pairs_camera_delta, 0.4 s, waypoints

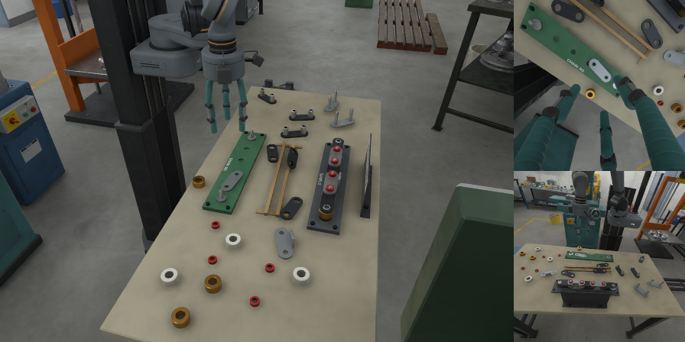R -77 -127 997, 1 78 62, 91 25 -33, 68. Base. Camera 1581, -1 -78 -62

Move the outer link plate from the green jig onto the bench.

position x=-3 y=+109 z=+87 rotation rx=+0.5 ry=-0.3 rz=+0.4
